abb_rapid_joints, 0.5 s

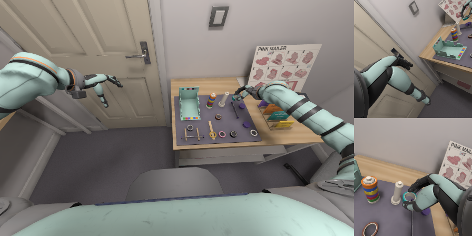R joints 24 67 -28 96 68 -50 72, 528 -367 938, 15 41 -90, 94 -35 -1, 28, tips 13 19 104, 20 56 105, 5 62 106. L joints 36 77 -23 130 91 -74 61, 425 220 1098, 3 -19 -98, -93 36 -10, 81, tips 13 10 103, 18 -89 104, 3 -90 105. Torso joints 318. Base. Camera 93 -5 1433, 53 -3 -84, -6 -100 0
T_ROB_R: MoveAbsJ [23.6,67.1,-28.4,96.2,68.0,-49.7,72.1], vmax, fine, tool0;
T_ROB_R: g_MoveTo 27.9;
T_ROB_R: Set_thumb [13.2,18.6,104.2];
T_ROB_R: Set_index [19.6,56.4,104.7];
T_ROB_R: Set_middle [5.3,61.9,105.5];
T_ROB_L: MoveAbsJ [36.3,77.1,-22.5,130.2,91.5,-73.9,61.3], vmax, fine, tool0;
T_ROB_L: g_MoveTo 80.6;
T_ROB_L: Set_thumb [12.8,10.3,103.3];
T_ROB_L: Set_index [17.8,-89.0,104.3];
T_ROB_L: Set_middle [3.4,-89.5,105.3];
Set_torso [317.6];
Set_base [0.0,0.0,0.0];

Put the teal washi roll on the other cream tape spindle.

T_ROB_R: MoveAbsJ [30.3,64.1,-30.1,91.4,70.0,-53.2,71.1], vmax, fine, tool0;
T_ROB_R: g_MoveTo 12.9;
T_ROB_R: Set_thumb [13.4,28.1,102.4];
T_ROB_R: Set_index [19.5,54.6,104.4];
T_ROB_R: Set_middle [5.3,53.4,103.3];
T_ROB_L: MoveAbsJ [36.3,77.1,-22.5,130.3,91.5,-73.9,61.4], vmax, fine, tool0;
Set_base [-0.1,-0.1,0.0];
